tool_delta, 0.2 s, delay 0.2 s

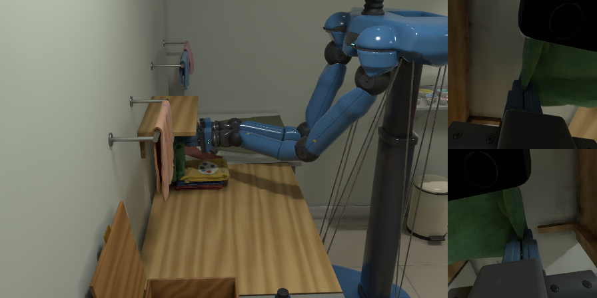R -180 691 1878, -99 9 -9, -9 -100 0, 7. L -175 691 1760, -100 9 2, 9 100 1, 7. Base. Camera 901, 0 38 92, 100 1 0

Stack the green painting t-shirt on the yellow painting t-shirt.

R502479474514500501498 L501522474485500500498 B500500500
